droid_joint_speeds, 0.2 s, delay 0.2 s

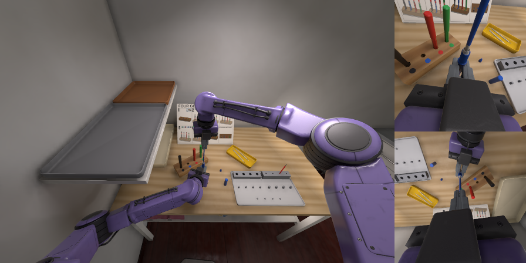R joints 115 8 68 71 -30 -99 -102, 545 2 1057, 0 0 -100, -15 99 0, 0. L joints 34 27 112 108 -32 75 -136, 545 3 872, 84 -21 -50, -24 -97 0, 11. Torso joints 766. Base. Camera 135 6 1491, 76 5 -65, 7 -100 0

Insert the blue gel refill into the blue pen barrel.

[-0.14, 0.01, -0.07, 0.07, -0.19, 0.22, -0.05, 1.00, 0.00, 0.00, 0.00, 0.00, 0.00, 0.00, 0.00, 1.00, 0.000, 0.000, 0.000, 0.00]
